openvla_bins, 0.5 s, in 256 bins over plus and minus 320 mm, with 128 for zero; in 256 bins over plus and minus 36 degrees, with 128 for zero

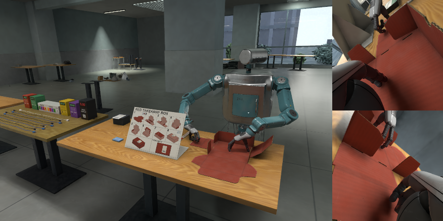R 213 237 1611, 11 98 13, 47 6 -88, 26, tips 16 19 106, 16 75 108, 6 43 74. L 486 264 1448, 1 96 28, 99 4 -16, 96, tips 15 14 122, 21 -106 124, 4 -107 124. Base. Camera 1451, -3 -96 -29

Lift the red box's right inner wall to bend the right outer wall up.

131 126 126 128 128 128 70 128 128 128 128 128 128 128 128 128 128 128 128 128 128 128 255 128 128 128 128 128 128 128 128 128 128 128 128
